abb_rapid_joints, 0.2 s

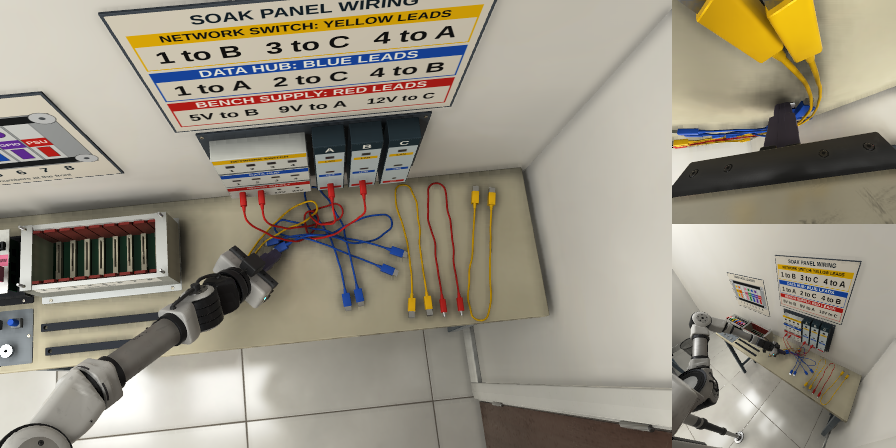R joints -48 119 128 118 124 0 132, 749 -105 16, 41 -58 -70, 82 57 1, 0. Torso joints 603. Base. Camera 491 -165 1189, 24 -6 -97, -25 -97 0
MoveAbsJ [-47.5,119.1,127.7,118.5,124.0,0.0,132.5], vmax, fine, tool0;
g_MoveTo 0.0;
Set_torso [603.3];
Set_base [0.0,0.0,0.0];

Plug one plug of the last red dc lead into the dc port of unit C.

MoveAbsJ [-50.3,118.3,123.4,120.7,123.0,5.5,131.0], vmax, fine, tool0;
g_MoveTo 2.0;
Set_base [-0.1,0.2,0.0];
